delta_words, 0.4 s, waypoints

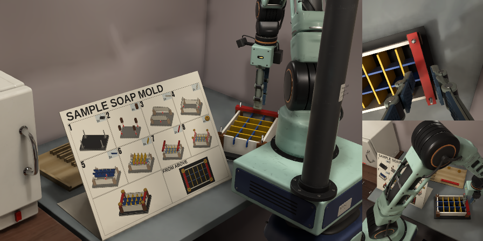R 262 685 1585, 0 100 -1, 38 1 92, 32. Base. Camera 796, 1 43 90, 100 -3 0

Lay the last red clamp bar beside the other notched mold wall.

R left 41 up 15 away 2 ccw 13 B500500500
